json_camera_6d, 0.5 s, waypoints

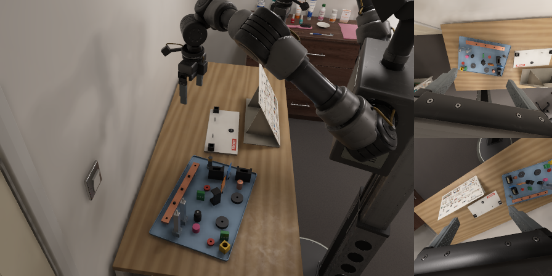R 287 -421 1354, -5 75 66, -39 59 -70, 110. L -50 -155 1103, -5 75 66, 39 -59 70, 110. Base. Camera 1952, 5 -75 -66
{"right": {"position": [0.287, -0.421, 1.354], "rotation": [0.918, 0.295, -0.267, -0.394, 0.590, -0.705], "gripper": 0.110}, "left": {"position": [-0.050, -0.155, 1.103], "rotation": [-0.917, -0.295, 0.267, 0.395, -0.589, 0.705], "gripper": 0.110}, "base": [0.000, 0.000, 0.000]}

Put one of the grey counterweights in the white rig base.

{"right": {"position": [0.281, -0.420, 1.355], "rotation": [0.918, 0.293, -0.269, -0.395, 0.591, -0.703], "gripper": 0.110}, "left": {"position": [-0.054, -0.153, 1.103], "rotation": [-0.917, -0.293, 0.269, 0.395, -0.591, 0.703], "gripper": 0.110}, "base": [0.000, 0.000, 0.233]}
